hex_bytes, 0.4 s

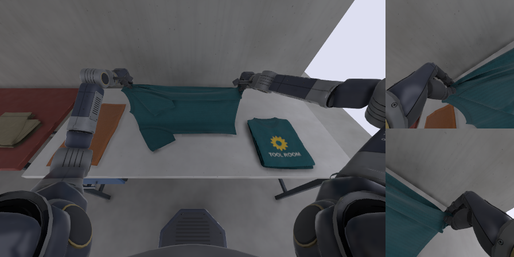R 263 420 618, 0 93 38, 0 -38 93, 0, tips 17 38 124, 22 53 127, 2 49 125, -12 47 122, -27 87 110. L -340 404 618, 0 93 38, 0 38 -93, 1, tips 16 -37 125, 21 -53 127, 7 -52 126, -13 -49 122, -28 -49 109. Base. Head 0 52. Camera 1482, 0 79 62, 100 0 0

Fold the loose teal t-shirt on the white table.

80363078781E7E37F1FFF80080080080080080080080080080080080080080080080D9E07987DD80881AFFF800800800800800800800800800800800800800800800800800800800800
